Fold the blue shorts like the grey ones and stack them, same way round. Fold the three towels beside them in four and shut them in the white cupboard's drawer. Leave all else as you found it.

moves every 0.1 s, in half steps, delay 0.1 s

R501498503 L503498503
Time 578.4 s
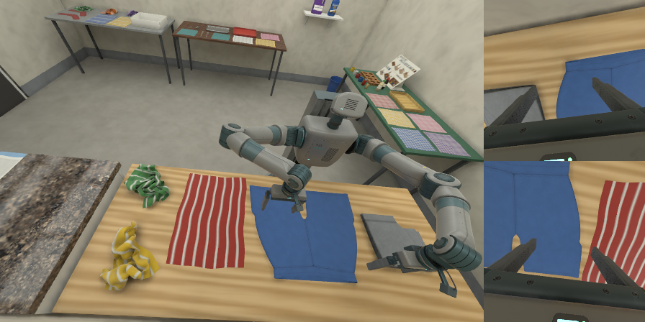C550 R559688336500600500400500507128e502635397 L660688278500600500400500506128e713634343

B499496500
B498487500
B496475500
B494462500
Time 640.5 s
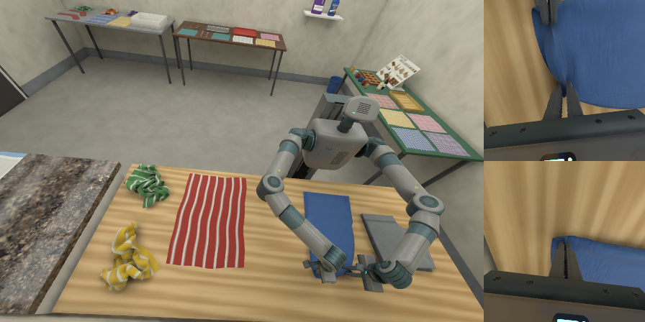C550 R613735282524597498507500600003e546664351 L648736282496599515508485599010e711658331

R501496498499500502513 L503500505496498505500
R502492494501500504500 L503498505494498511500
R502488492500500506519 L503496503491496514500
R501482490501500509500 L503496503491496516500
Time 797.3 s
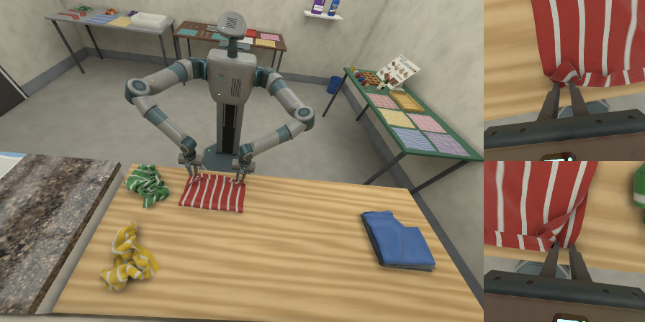C550 R448737410501600500400501508018e386626452 L520737405495600500400495508018e593633437

R505506504500500500495 L492504504501500503495
R506506502 L492504504
R506506502500500500495 L491504503501500504496
R508504502 L491504503
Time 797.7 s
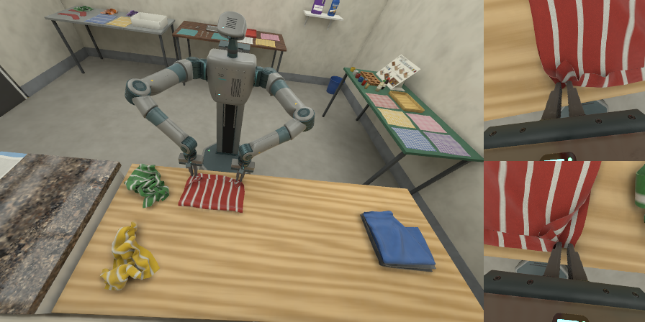C550 R448737410501600499400501508014e387626452 L519737405494600500400494508013e593634437

R505506504502500501497 L492504504501500503497
R506506502 L492504504501500503500
R505506504 L492504504
hold
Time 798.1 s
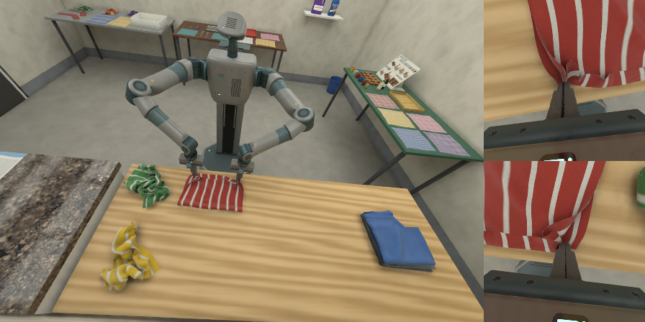C550 R449737410501600500400501508000e388626452 L517737405493600500401493508002e593634437

R503506503
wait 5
R501498503
R501492504500500500511
R499482504
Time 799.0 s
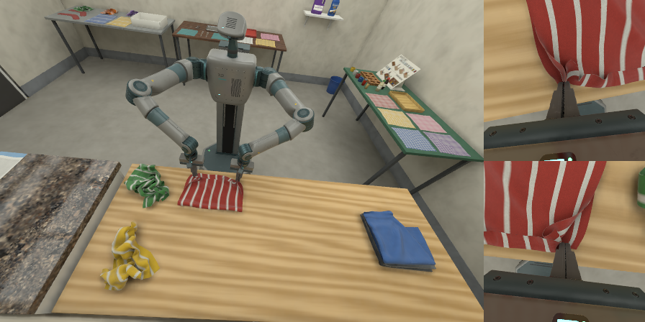C550 R450737410501600500400501508000e388626451 L517737405493600500401493508002e592634437

R497474501500500500526
R496472501501500498500
R496474501501500496513
R496480501
